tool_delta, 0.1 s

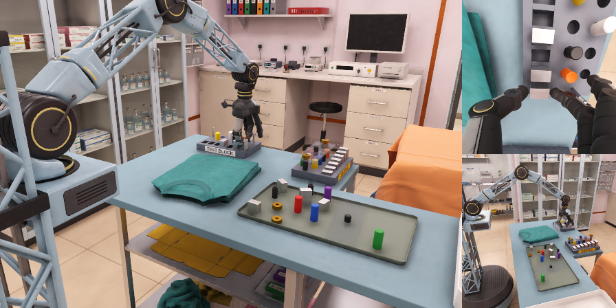R 56 461 1458, 0 100 4, 48 -4 88, 40, tips 0 -32 176, 30 95 176, 0 31 178, -30 96 176. Base. Camera 537, 0 34 94, 100 0 0

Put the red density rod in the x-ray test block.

R500500492500500500501t500499500i500517491m500500501r500517490 B500500500
